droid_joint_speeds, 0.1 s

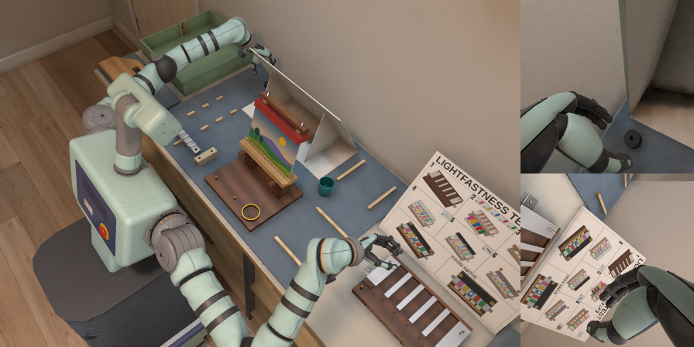R joints -7 75 54 117 72 -73 -30, 485 -590 234, 48 -82 -33, 83 54 -14, 29, tips 12 18 104, 18 60 105, 4 60 105. L joints 93 47 -47 41 106 -78 12, 763 258 92, -6 -10 -99, -93 36 2, 46, tips 13 -10 104, 18 -68 105, 4 -68 105. Torso joints 125. Base. Camera -49 -726 1192, 37 45 -81, 78 -62 1

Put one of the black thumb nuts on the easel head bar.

[0.00, 0.00, 0.00, 0.00, 0.00, 0.00, 0.00, 0.64, 0.000, 0.000, 0.000, 0.000, 0.000, 0.000, 0.000, 0.000, 0.000, 0.03, -0.24, 0.04, -0.43, -0.02, 0.14, -0.35, 0.43, 0.000, 0.000, 0.000, 0.000, 0.000, 0.000, 0.000, 0.000, 0.000, 0.000, 0.000, 0.000, 0.00]
